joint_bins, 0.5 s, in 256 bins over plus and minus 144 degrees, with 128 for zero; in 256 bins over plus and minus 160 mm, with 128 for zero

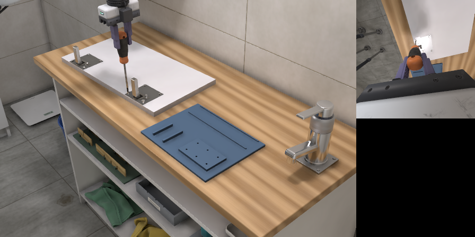R joints -72 104 85 83 77 96 58, 738 279 202, 0 -1 -100, 94 34 0, 31. Torso joints 609. Camera 481 -944 778, 27 78 -57, 94 -35 -4

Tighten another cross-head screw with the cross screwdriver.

128 131 132 127 125 125 74 50 128
